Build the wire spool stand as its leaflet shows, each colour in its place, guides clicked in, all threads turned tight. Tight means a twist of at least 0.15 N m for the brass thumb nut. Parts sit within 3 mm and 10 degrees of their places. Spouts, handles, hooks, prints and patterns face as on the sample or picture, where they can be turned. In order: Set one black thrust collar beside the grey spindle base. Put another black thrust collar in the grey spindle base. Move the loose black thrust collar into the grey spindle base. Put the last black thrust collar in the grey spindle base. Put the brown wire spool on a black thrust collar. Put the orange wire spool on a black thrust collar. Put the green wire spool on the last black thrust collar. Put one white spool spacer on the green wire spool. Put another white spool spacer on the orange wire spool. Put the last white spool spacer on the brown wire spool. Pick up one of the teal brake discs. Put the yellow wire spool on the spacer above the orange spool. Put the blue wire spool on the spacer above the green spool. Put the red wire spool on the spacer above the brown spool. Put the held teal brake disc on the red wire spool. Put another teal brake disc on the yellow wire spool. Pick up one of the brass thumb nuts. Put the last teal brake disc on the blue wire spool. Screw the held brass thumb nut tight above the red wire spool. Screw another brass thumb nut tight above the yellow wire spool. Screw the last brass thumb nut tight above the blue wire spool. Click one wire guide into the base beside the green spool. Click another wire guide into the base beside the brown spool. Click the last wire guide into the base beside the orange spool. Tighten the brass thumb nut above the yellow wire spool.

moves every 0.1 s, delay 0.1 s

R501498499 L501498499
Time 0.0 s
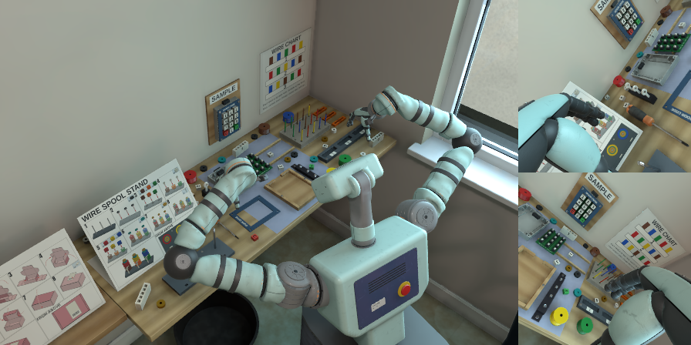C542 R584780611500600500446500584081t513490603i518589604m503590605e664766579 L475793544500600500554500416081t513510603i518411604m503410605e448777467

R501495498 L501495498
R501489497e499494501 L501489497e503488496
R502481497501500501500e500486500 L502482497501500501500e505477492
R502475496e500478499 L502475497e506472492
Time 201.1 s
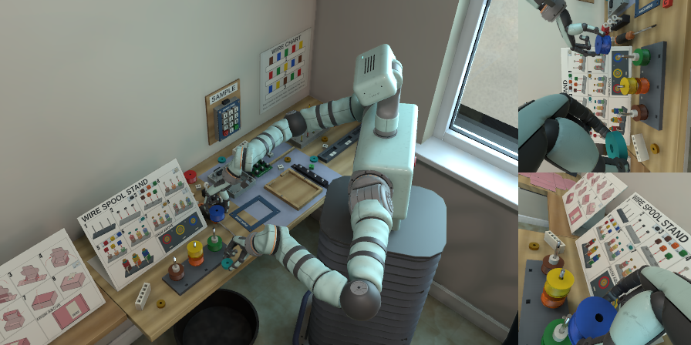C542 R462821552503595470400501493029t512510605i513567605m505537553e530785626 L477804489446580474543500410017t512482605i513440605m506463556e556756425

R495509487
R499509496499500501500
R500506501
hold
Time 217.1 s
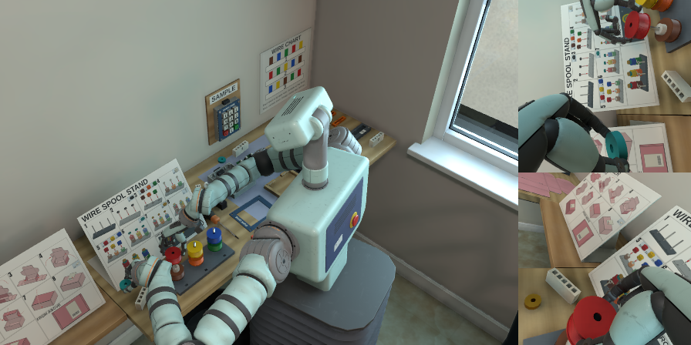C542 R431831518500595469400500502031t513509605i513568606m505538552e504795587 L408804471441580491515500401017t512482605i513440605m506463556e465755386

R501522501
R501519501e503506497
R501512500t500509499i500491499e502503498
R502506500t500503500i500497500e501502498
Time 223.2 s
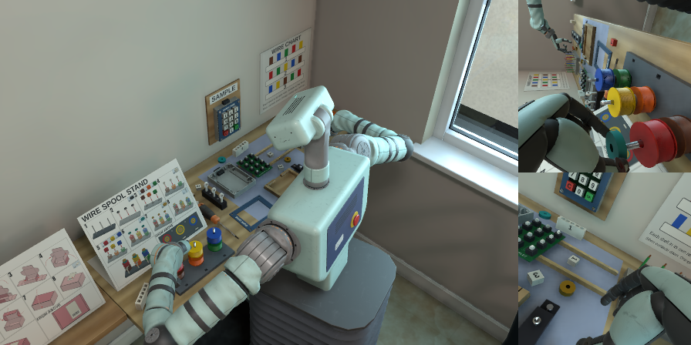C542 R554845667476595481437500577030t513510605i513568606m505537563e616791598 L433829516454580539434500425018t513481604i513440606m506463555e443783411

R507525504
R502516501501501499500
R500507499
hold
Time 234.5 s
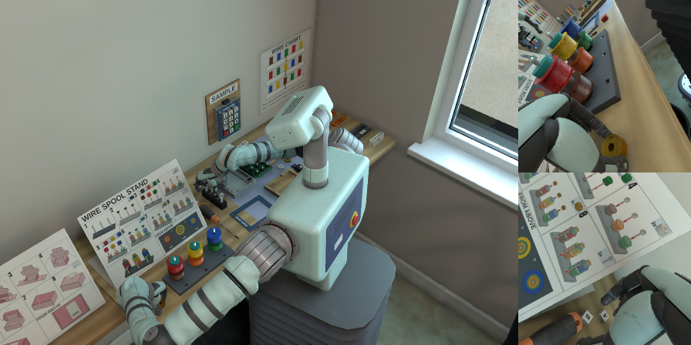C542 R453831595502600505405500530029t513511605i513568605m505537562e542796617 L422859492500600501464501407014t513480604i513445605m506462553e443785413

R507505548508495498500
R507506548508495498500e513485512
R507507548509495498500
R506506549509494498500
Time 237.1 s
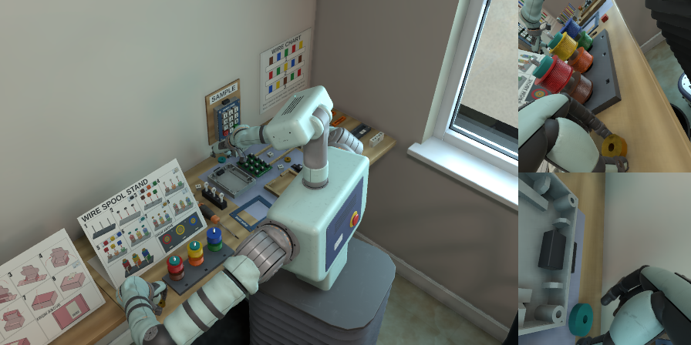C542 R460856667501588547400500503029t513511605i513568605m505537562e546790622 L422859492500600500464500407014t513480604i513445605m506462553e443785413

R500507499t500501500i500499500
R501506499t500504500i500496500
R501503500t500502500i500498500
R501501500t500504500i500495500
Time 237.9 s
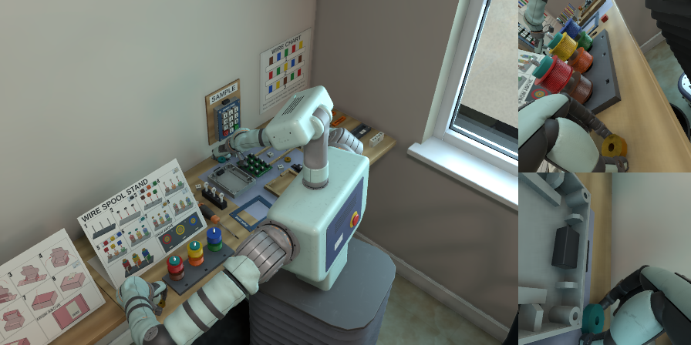C542 R460859667501588547400500503019t512517605i513560606m505537562e545791621 L422859492500600500464500407014t513480604i513445605m506462553e443785413

Rt501503499i501496499
Rt501507498i501492498m500500498
R501498499t501511497i501489497m500500497
R501493499t501511498
R501486498t501507499i501492498m500500497
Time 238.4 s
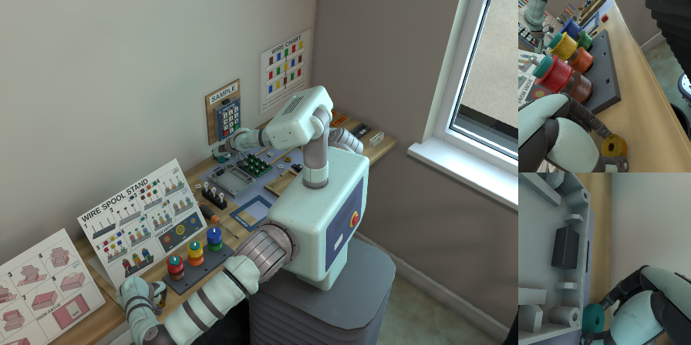C542 R460859667501588547400500503017t512518604i512559605m505537560e545791621 L422859492500600500464500407014t513480604i513445605m506462553e443785413

R501475493500499501500t500504499i501495499
R502467487500498500500m500500497
R502468474500497500500t500506499
R501474462500495500500t501507499i501494499m500500498
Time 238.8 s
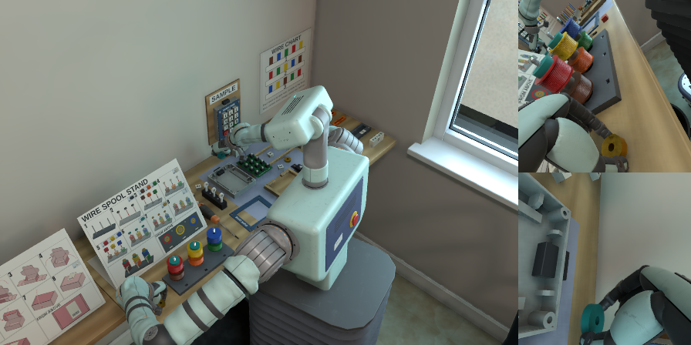C542 R460848662500588547400500501018t512517604i513559605m505537557e552787624 L422859492500600500464500407014t513480604i513445605m506462553e443785413

R502482454500494500500t501508499i501493499m500500498
R501487450499494500500t501509499i501491498
R501490449499494500500t500510499i501490498m500501498
R501490449500493500500t500511498i501489497e503503499
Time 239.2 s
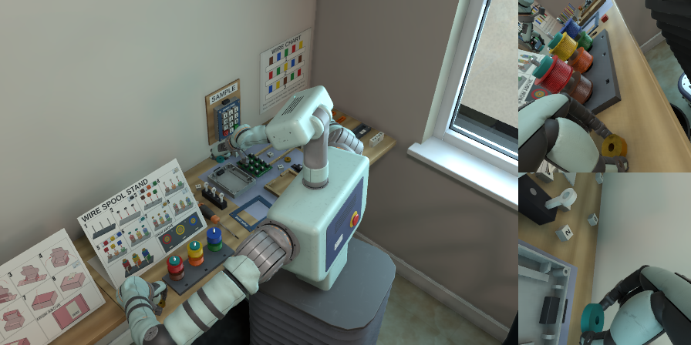C542 R460841642496588547400500492018t513518604i513559605m505537555e557788624 L422859492500600500464500407014t513480604i513445605m506462553e443785413

R501490448500493500500
R502490448499493500500t501511498m500500499
R502490448499493500500
R501490449500494500500
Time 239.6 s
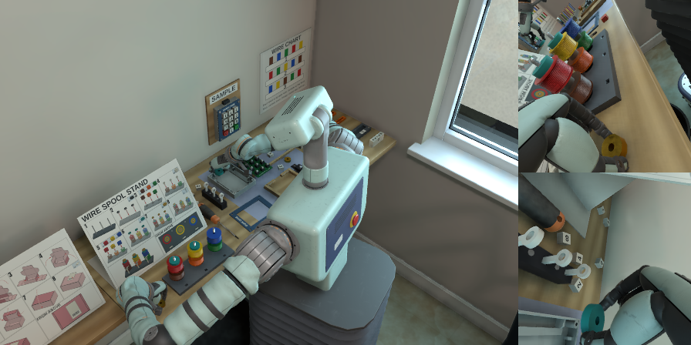C542 R461837619491588546402500482018t512518604i513558605m505538553e557791623 L422859492500600500464500407014t513480604i513445605m506462553e443785413

R501490449500494500500
R501490449499493499500
R502490450499493499500t501510498i502491498
R502489450500494500500t500509498i501492498
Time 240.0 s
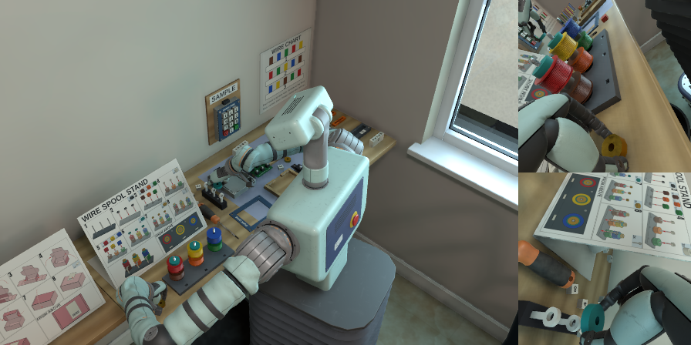C542 R461833596487588545404500472018t513518604i513558605m505538553e552796619 L422859492500600500464500407014t513480604i513445605m506462553e443785413

R501489449500494500500t500505499i501495499
R501490450500493500500m500500501
R502490450500493500500m500499502
R502489450500494500500i500495499m500499503e473512480
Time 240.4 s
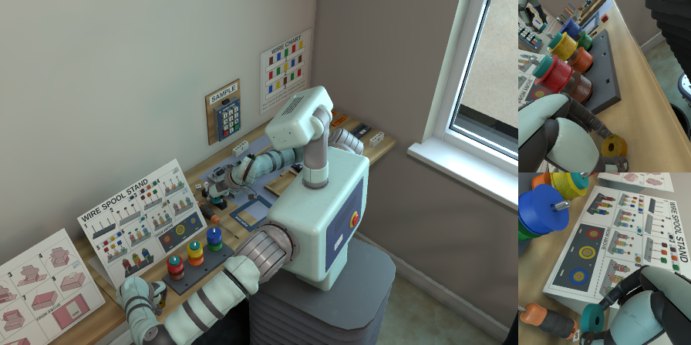C542 R461829574482588544407500463018t512517604i513559605m505538553e542803612 L422859492500600500464500407014t513480604i513445605m506462553e443785413

R502489451500494500500e472511478
R502491454499494500500e475511476
R501496462499495500500e481509479
R502502473500496500500
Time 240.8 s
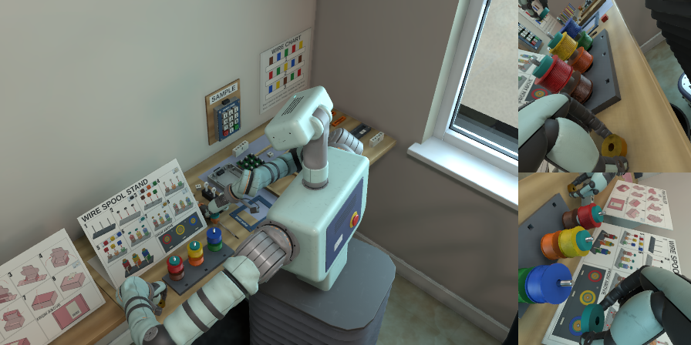C542 R461825553479588542411500455018t512517604i513559605m505537556e531808602 L421859492500600500464501407014t513480604i513445605m506462553e443785414

R502507486
R502509495
R502506499
hold
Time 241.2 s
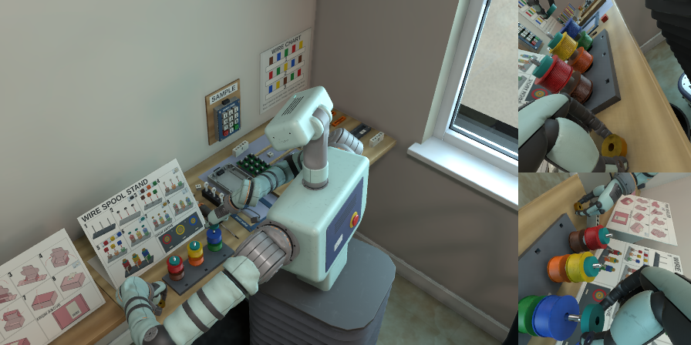C542 R461829547478588542412500452018t512517604i512559605m505537556e531810599 L422859492500600500464501407014t513480604i513445605m506462553e443785414

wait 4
R501499501
hold
hold
R501500501
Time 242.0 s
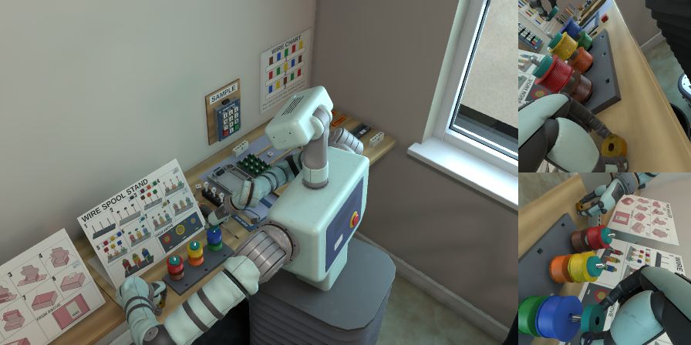C542 R461829547478588542412500452018t512517604i512559605m505537556e531809599 L421859492500600501464501407014t513480604i513445605m506462553e443785414

R500502501
R501505501
R501506501
R501507501
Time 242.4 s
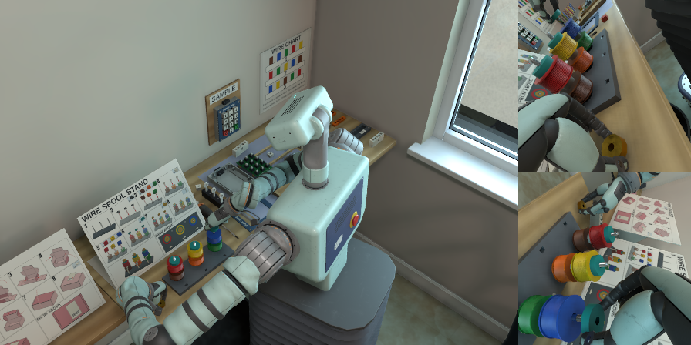C542 R461832548478588542412500452018t512517604i512559605m505537556e532810600 L421859492500600501464501407014t513480604i513445605m506462553e443785414

R502508500
R502508500
R501508500t500504500i501496500
R501505500t500501500i500499500
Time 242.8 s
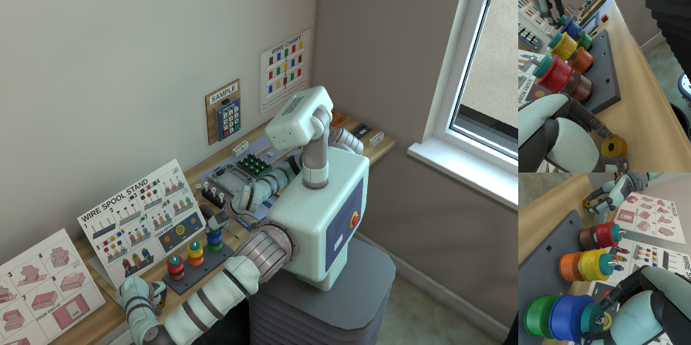C542 R461836548478588542412500452018t512517604i513559605m505537556e533810600 L422859492500600501464501407014t513480604i513445605m506462553e443785414

Rt500499500i500501500
Rt500499500
R501499501t500498500i500502500
Rt500497500i500502500
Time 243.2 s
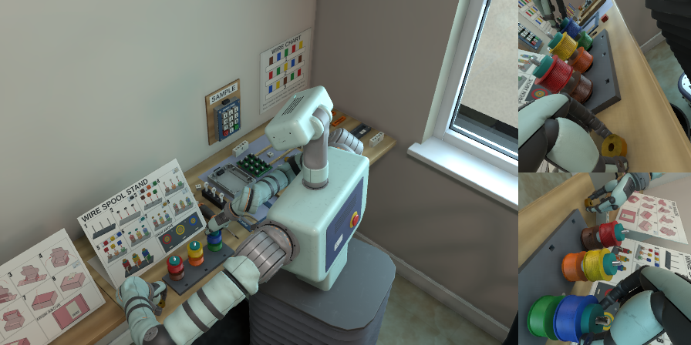C542 R461836548478588542412500452020t512516605i512561605m505537556e533811600 L422859492500600501464501407014t513480604i513445605m506462553e443785414

Rt500495500i500506500m500500501
Rt500497500i500506500m500500504
Ri500506500m500500505
Ri500502500m500500504
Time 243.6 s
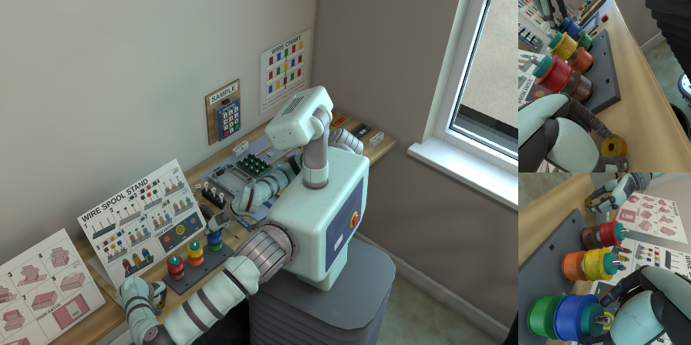C542 R461836548478588542412500452027t512512605i512567605m505537559e533810600 L421859492500600501464501407014t513480604i513445605m506462553e443785414

R502497500i500499500m500500503 L502496500
R502491500i500499500 L502491500
R504487503499501500500 L501483501
R507487509499505500500 L501471501t502489497i501509497
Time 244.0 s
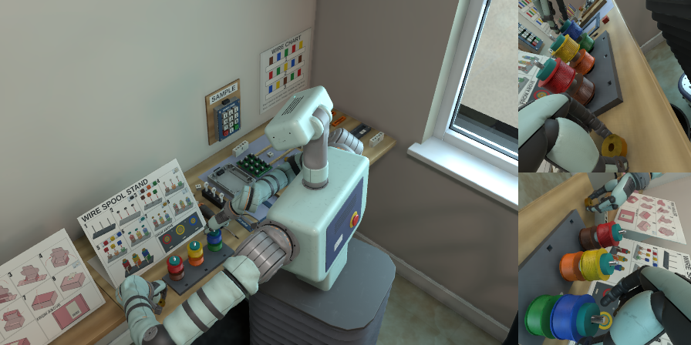C542 R461834548478588541412500453027t512512605i512567605m505537562e533810600 L422855492500600501464500407014t513480604i513445605m506462553e442783413

R512490516499509500500t501502500i501498500 L503461503
R517495524498512499500t501507499i501493499m500500499e518503507 L505455509
R522499530497515499500t500501500i500499500m500500501e524504508 L508454518
R523501533497517499500t500499500e528505506 L512460528
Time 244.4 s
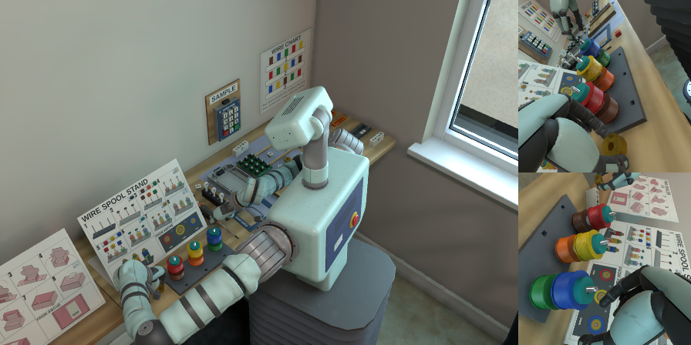C542 R468832558486590541405500469021t513516604i513563605m505537562e541812603 L423837496500600500464500407013t514479604i513444605m506462553e439773411

R523501534498518499500m500500501e530504505 L514468535
R524501534498518500500e530502505 L515475539
R524501534498518500500e531501505 L516483537t499490498
R524501534497518500500e530500504 L513491529
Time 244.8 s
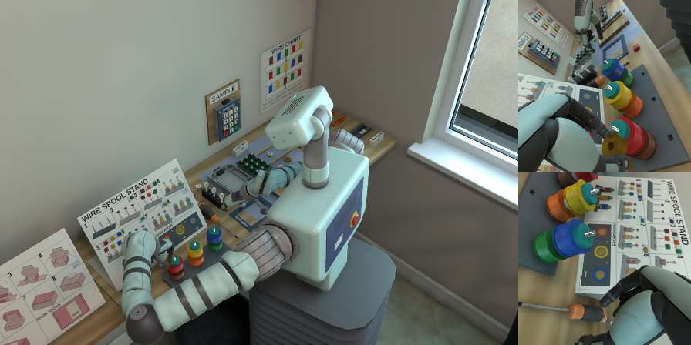C542 R479833573498592539400500496025t513513604i513565605m505537563e555813605 L429826512500600500464500407013t514479604i513444605m506462553e433772421

R524501534497518500500e530497505 L509498519
R524501534498518500500e529496504 L505505510
R524500534498518500500e529494503 L503507503
R524501533498518500500e529493503 L501504500
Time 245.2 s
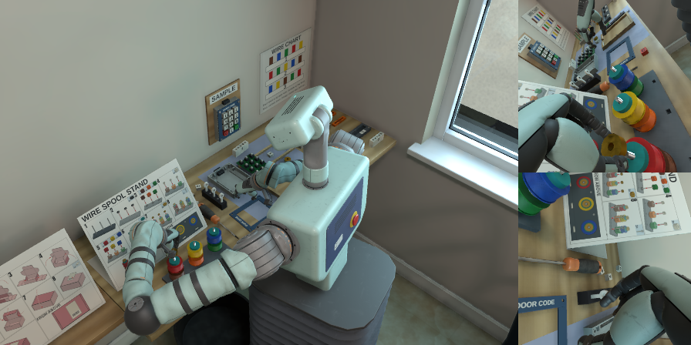C542 R490834588508594534403500523025t513513604i513565605m505537563e569811607 L432828518500600500464500407014t513479604i513444605m506462553e431775426

R524501533498518501500e528492503
R524501534497518501500e528491504
R524501534497517501500e527490503 L501499500
R524501534498517501500e525489502
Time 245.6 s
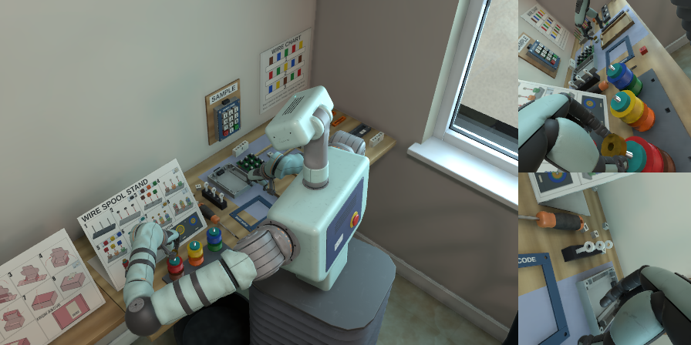C542 R500835603515595526413500548025t513513604i513565605m505537563e582806609 L432829518500600500464500407014t513479604i513444605m506462553e431775426

R524501534499518502500e524488501
R525501534499518502500
R525501533498518502500
R524501533498518502500
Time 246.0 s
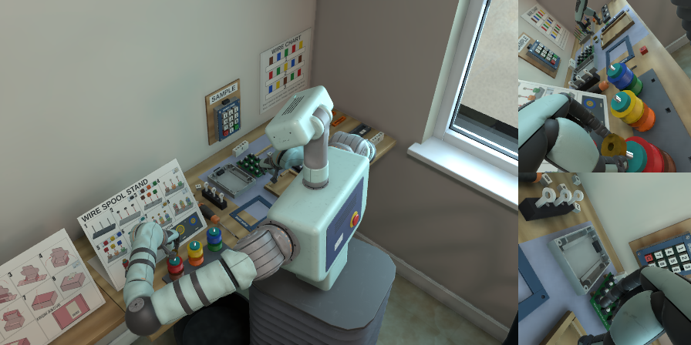C542 R511836618518597518429500571025t513513604i513565605m505537563e593801609 L432829518500600500464500407014t513479604i513444605m506462553e432775426

R524501534499518502500
R524501534499517502500
R525501533499517502500e514489499
R525501533499518503500
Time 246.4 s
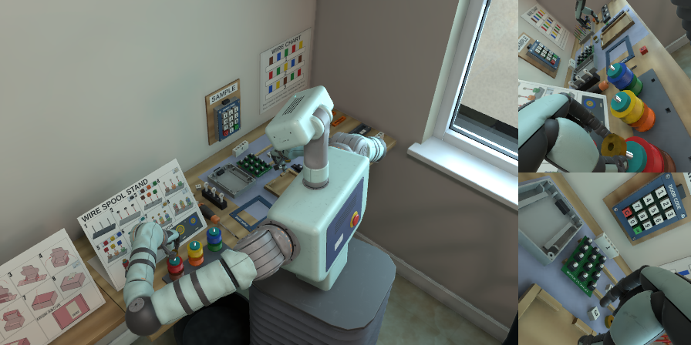C542 R522837633519598510451500587025t513513604i513565605m505537563e600796608 L432829518500600500464500407014t513479604i513444605m506462553e432775426

R525501533499518503500
R525500533500518502500
R524500533500517502500
R524501533500517503500
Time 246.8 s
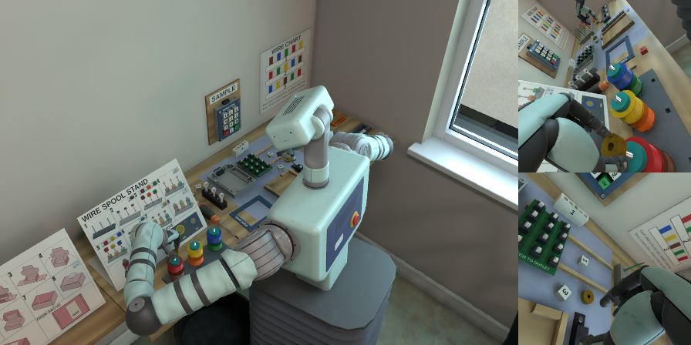C542 R532837648516599504476500597025t513513604i513565605m505537563e604794607 L432829518500600500464500407014t513479604i513444605m506462553e432775426

R525501533500518503500
R525501533500518503500
R524501533501518503500e498498503
R524501533501517502500
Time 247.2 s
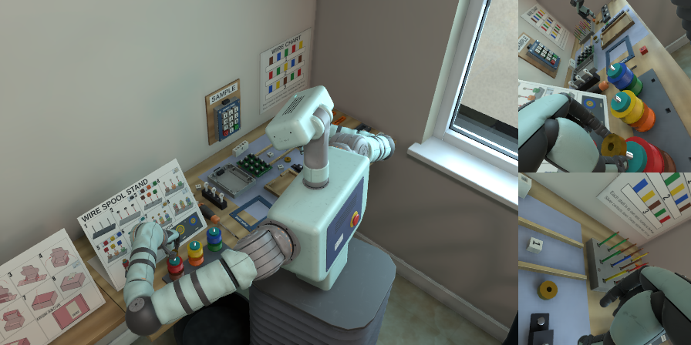C542 R543839664511599499504501600025t513513604i513565605m505537563e604793607 L432829518500600500464500407014t513479604i513444605m506462553e432775426

R525500533501517502500
R525500532501518503500
R524501532502518503500
R524501533502517502500
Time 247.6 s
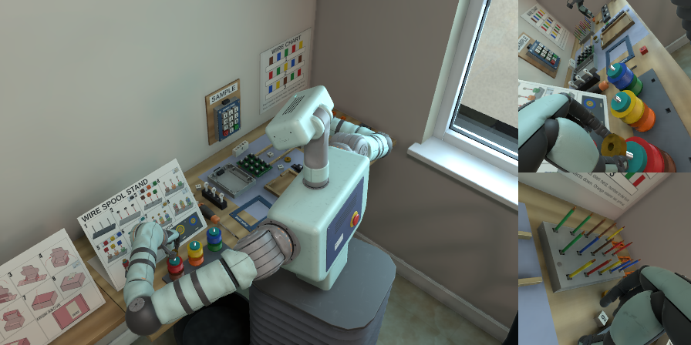C542 R554840679506600497531501595025t513513604i513565605m505537563e601793609 L432829518500600500464500407014t513479604i513444605m506462553e432775426

R524501533502517502500
R524500532502517502500
R523502530502517502500
R520506528503515502500
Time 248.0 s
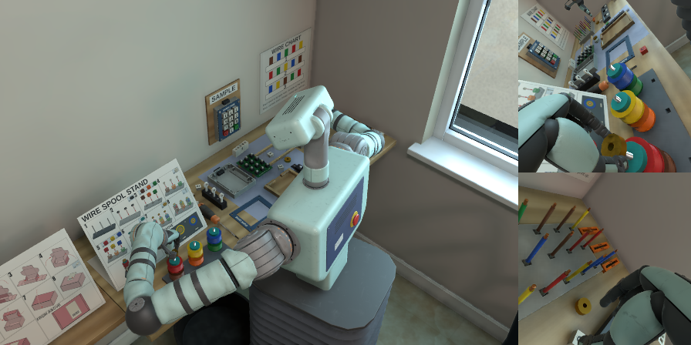C542 R564841693502600498555501584025t513513604i513565605m505537563e595793613 L432829518500600500464500407014t513479604i513444605m506462553e432775426

R516514523502512501500 Lt499490498i502510498
R511525515502508500500
R506529508502505500500
R502522503
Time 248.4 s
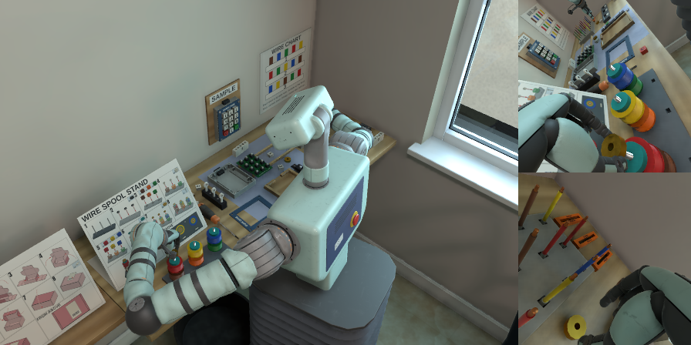C542 R570851701500600500566500575025t513513604i513565605m505537563e586795616 L432829518500600500464500407014t512479604i513444606m506462553e432775426

R500512499
R500504498
hold
hold
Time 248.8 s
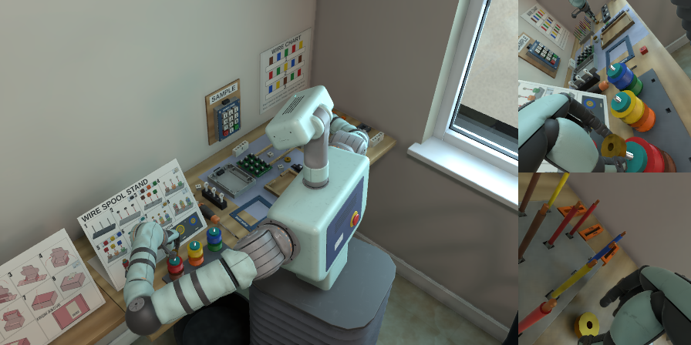C542 R570855701500600500566500575025t513513604i513565605m505537563e584796616 L432829518500600500464500407014t512479604i513444606m506462553e432775426

hold
Lt502490497
L500499498
R500498498 L500499497
hold
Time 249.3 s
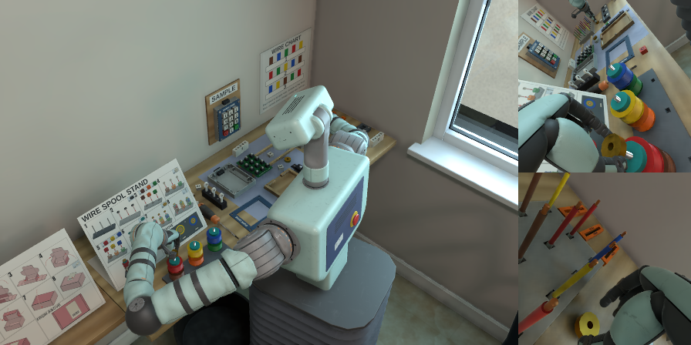C542 R570855701500600500566500575025t513513604i513565605m505537563e585796616 L432829518500600500464500407013t513479604i513444606m506462553e432775426

hold
L500499499
L500500498
L500502498
L500503498
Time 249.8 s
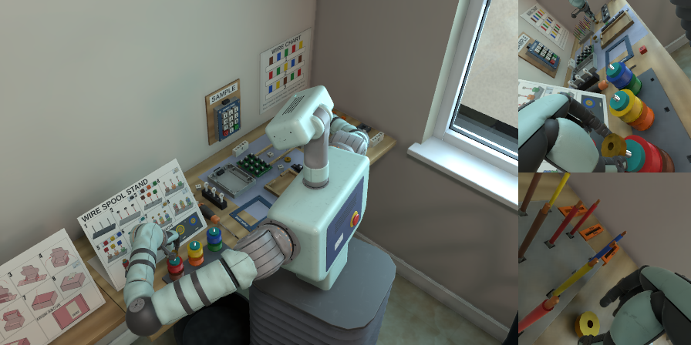C542 R570855701500600500566500575025t513513604i513565605m505537563e585796616 L431829518500600500464500407013t513479604i513444606m506462553e432775425

L501503498
L501503498
L500504499
L500504499
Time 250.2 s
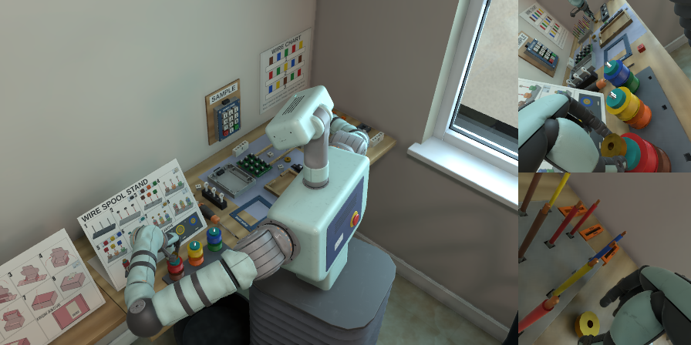C542 R570855701500600500566500575025t513513604i513565605m505537563e585796616 L431832517500600500464500407013t513479604i513444606m506462553e432777425

L501503499
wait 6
Lt503490498
hold
L500499498499510500500
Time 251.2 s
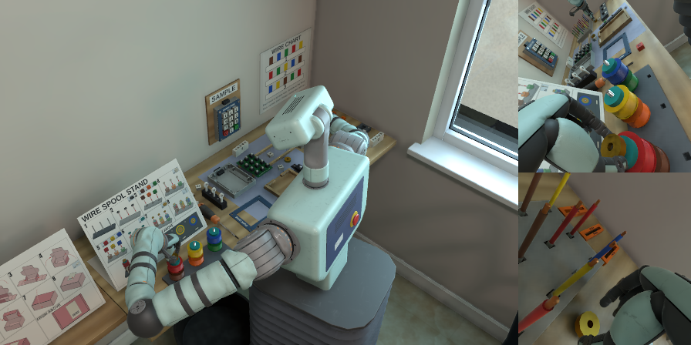C542 R570855701500600500566500575025t513513604i513565605m505537563e585796616 L431833518500600500464500407014t513479604i513444606m506462553e432777426

L500499498499525500500
L501499499500534500500
L501499499500536500500
L501499498500536500500
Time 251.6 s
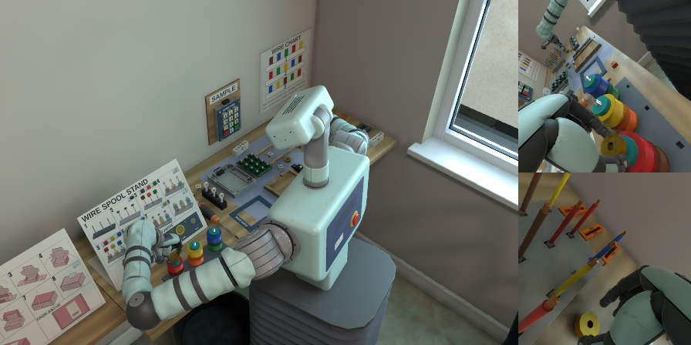C542 R570855701500600500566500575025t513513604i513565605m505537563e585796616 L431833518500600500426500433013t514479604i513444606m506462553e430778434

L501499498500536500500t500491498i501510497
L500499498500527500500t500496499i500505499
L499499498499512501500t501500500i500499500
L498499497t500501500
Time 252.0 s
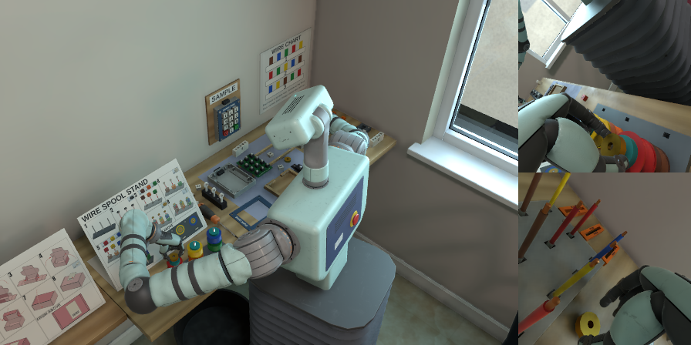C542 R570855701500600500566500575025t513513604i513565605m505537563e585796616 L431833517500600500406500465014t515479604i513443606m506462553e427778443

L497500496t500502500i501499500
L496500497t500503500i501499500
L496499497t500504500i501499500
L496499493500495500500t499509500i500493499m500501504
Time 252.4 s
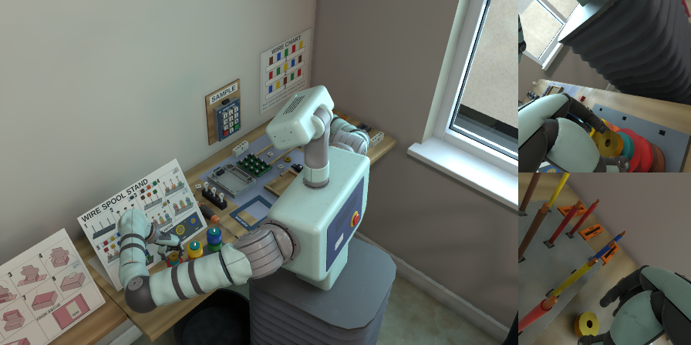C542 R570855701500600500566500575025t513513604i513565605m505537563e585796616 L430833517500600499406500465020t515482604i513437606m506462553e427778443

L496499486500487500500t499507500i500493499m500502506
L496499483500483500500m500501506
L497499484501482500500t499501500m500500505
L496499486501482500500i500503500m500499504
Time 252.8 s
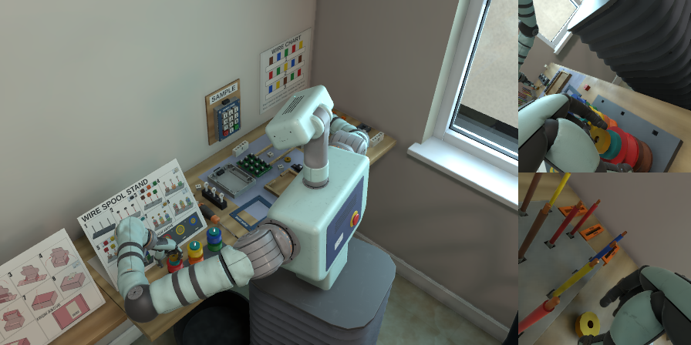C542 R570855701500600500566500575025t513513604i513565605m505537563e585796616 L428833511500600500417500445030t513489604i513427605m506464559e430777433

L494499487500481500500i499504500
L492499492500481500500i499505500
L491499498500482500500i499504500
L492499503500482500500i499502500
